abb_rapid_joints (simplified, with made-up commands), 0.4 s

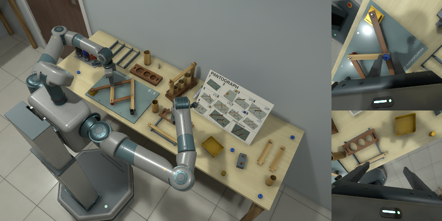R joints 100 86 -82 129 -78 103 -106, 389 -463 204, 0 0 -100, -50 -87 0, 128. L joints 84 41 -89 126 84 -90 43, 479 161 65, 0 1 -100, 67 75 1, 34. Torso joints 630. Base. Camera -244 -871 1534, 44 34 -83, 62 -78 0
T_ROB_R: MoveAbsJ [99.6,86.5,-81.8,128.7,-78.2,103.2,-106.4], v10, fine, tool0;
T_ROB_R: g_MoveTo 128.0;
T_ROB_L: MoveAbsJ [83.9,40.5,-89.4,125.8,84.0,-90.4,43.5], v10, fine, tool0;
T_ROB_L: g_MoveTo 34.1;
Set_torso [629.9];
Set_base [0.0,0.0,0.0];

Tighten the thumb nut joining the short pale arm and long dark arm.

T_ROB_R: MoveAbsJ [99.8,86.4,-81.7,128.7,-78.0,103.4,-106.4], v10, fine, tool0;
T_ROB_L: MoveAbsJ [82.3,40.7,-87.2,125.8,83.9,-91.6,106.4], v30, fine, tool0;
Set_torso [628.4];
Set_base [0.1,-0.2,0.0];
